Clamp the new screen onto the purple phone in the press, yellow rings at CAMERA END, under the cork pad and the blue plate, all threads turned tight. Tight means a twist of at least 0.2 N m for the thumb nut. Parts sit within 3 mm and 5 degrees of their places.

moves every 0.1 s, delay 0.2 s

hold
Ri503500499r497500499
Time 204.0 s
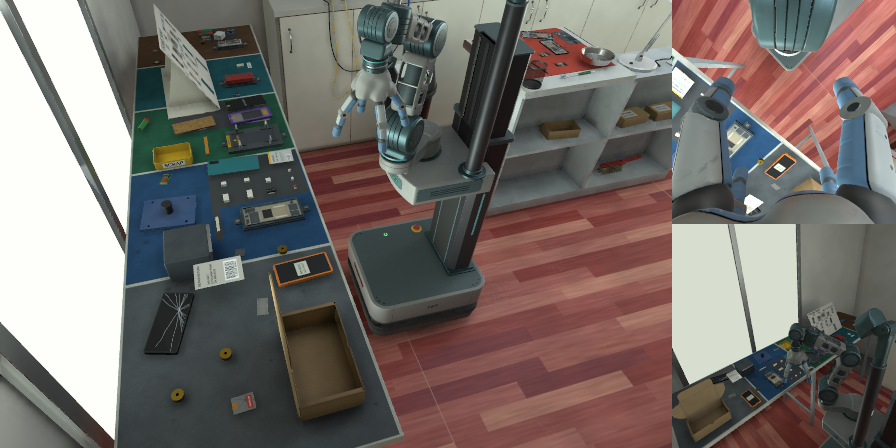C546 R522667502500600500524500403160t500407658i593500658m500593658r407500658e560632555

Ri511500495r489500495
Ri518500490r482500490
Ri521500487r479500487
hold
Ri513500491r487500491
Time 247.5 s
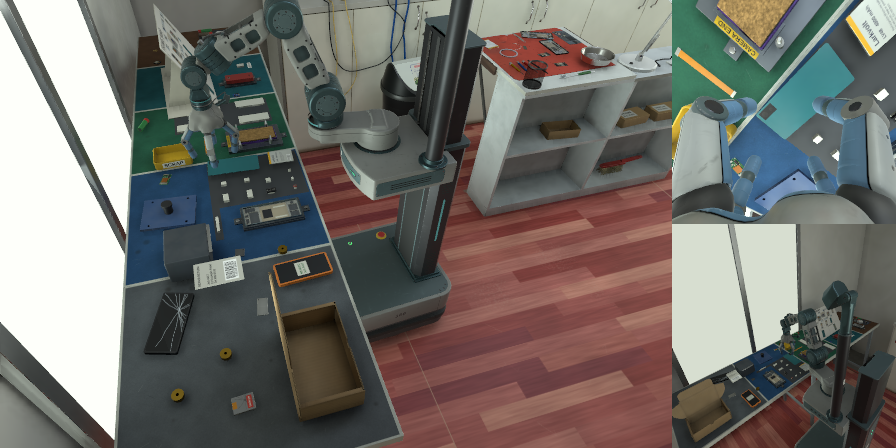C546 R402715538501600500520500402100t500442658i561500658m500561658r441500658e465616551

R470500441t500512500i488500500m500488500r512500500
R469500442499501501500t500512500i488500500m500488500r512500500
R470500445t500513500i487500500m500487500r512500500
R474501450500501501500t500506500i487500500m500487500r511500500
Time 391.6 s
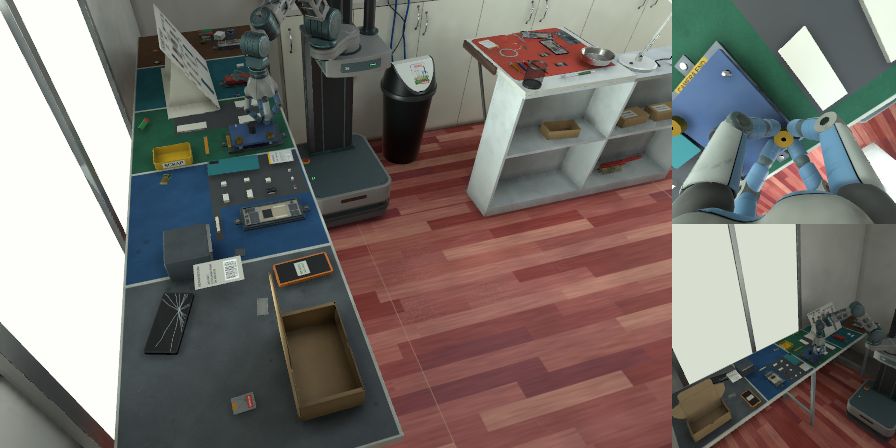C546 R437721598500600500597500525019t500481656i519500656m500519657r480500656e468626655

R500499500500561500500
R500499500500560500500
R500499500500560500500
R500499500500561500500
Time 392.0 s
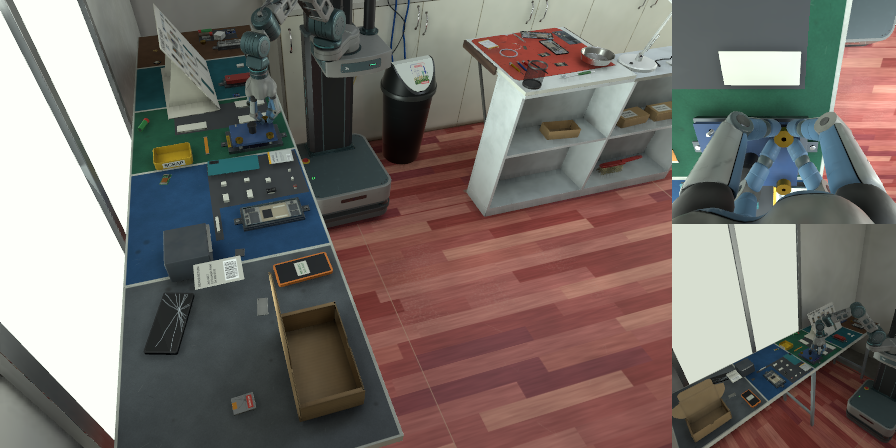C546 R437721598500600500581500441019t500481656i519500656m500519656r481500656e471626654

R500499500500561500500
R500499500500561500500
R500499500500560500500
R500499500500560500500
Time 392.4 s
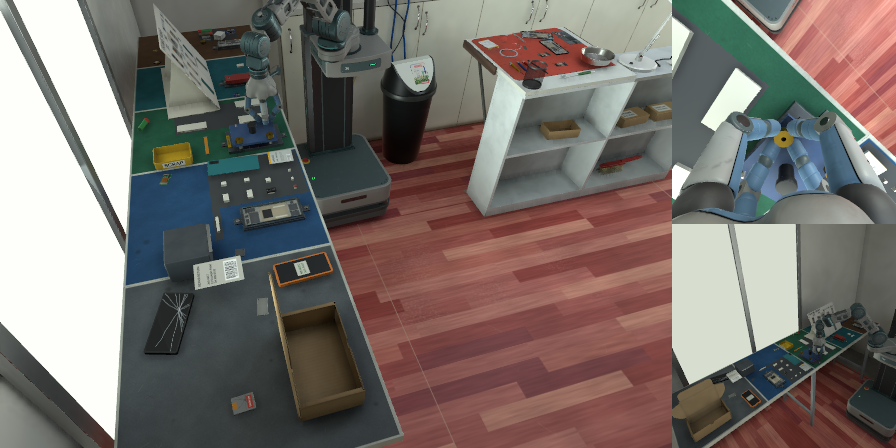C546 R437721598500600500507500400019t500481656i519500656m500519656r481500656e473627653

R500499500500561500500
R500499500500561500500
R500499500500561500500
R500499500500560500500
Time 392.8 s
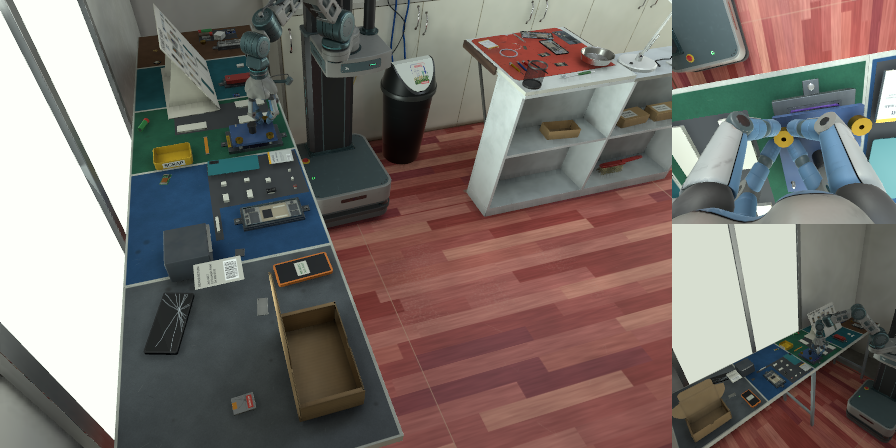C546 R437721598500600500429500430019t500481656i519500656m500519656r481500656e475628652

R500499500500560500500
R500499500500561500500
R501499500500561500500
R501499500500561500500
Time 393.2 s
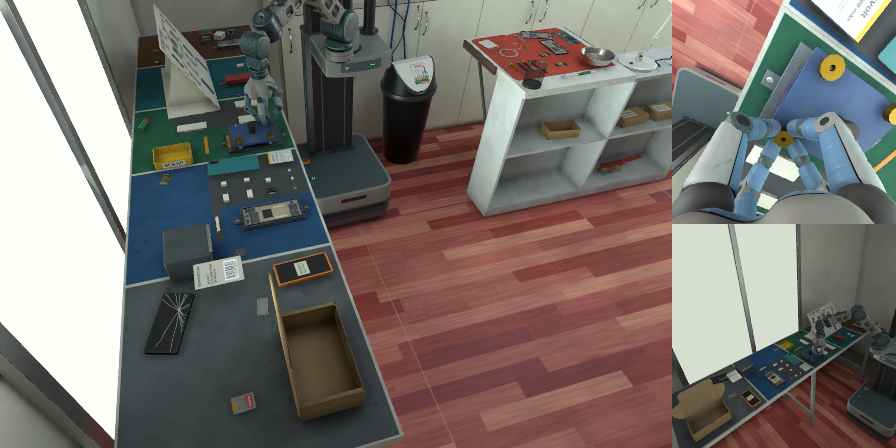C546 R437721598500600500400500509019t500481656i519500656m500519656r481500656e477629651

R501499500500560500500
R501499500500560500500
R500499500500560500500
R500499500500561501500
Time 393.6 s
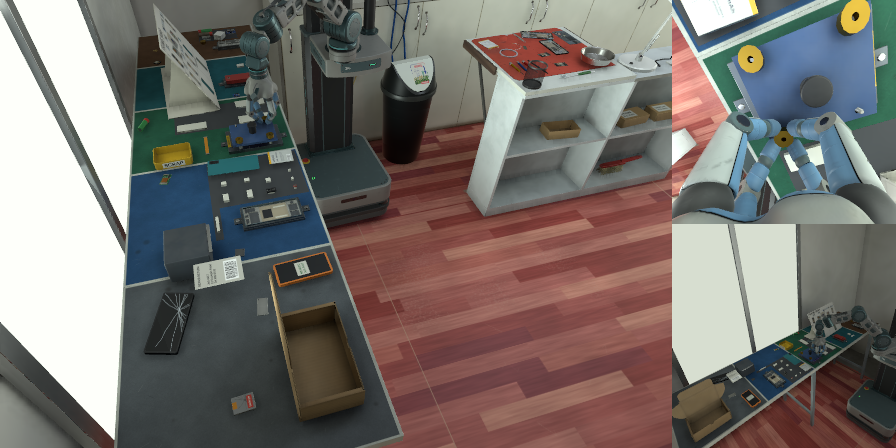C546 R437721598500600500443500582019t500481656i519500656m500519656r481500656e478630651

R500499500500548501500
R500499500500525500500
hold
hold
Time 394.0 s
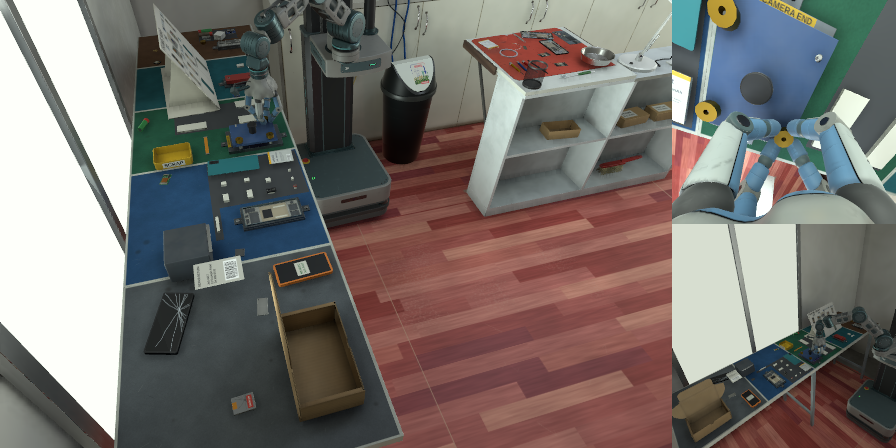C546 R437721598500600500520500598019t500481656i519500656m500519656r481500656e480631650

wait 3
R501498500
hold
hold
R501498500500498500500t500510495i485500492m500484492r515500492
R501498500500493500500t500501500i499500500m500501500r499500500
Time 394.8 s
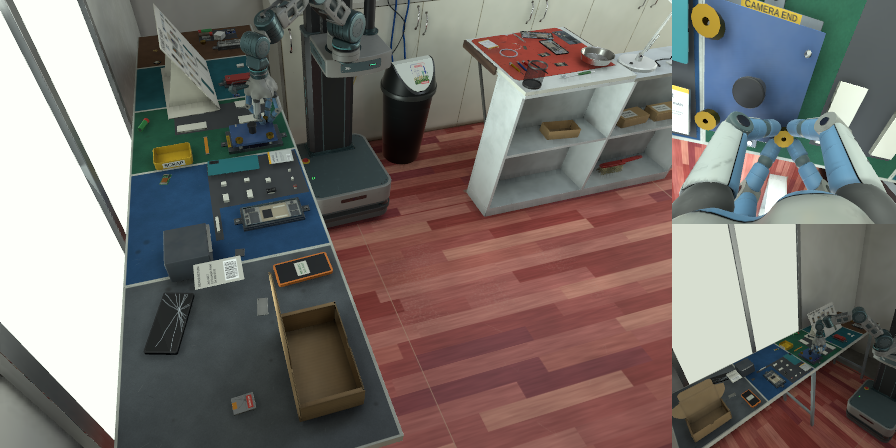C546 R437721598500600500526500596019t500481656i519500656m500519656r481500656e480631650

R500498500500473500500t500498500i502500500m500502500r498500500
R500498500500451500500t500496500i504500500m500504500r496500500
R500499500500440500500
R501500500500438500500
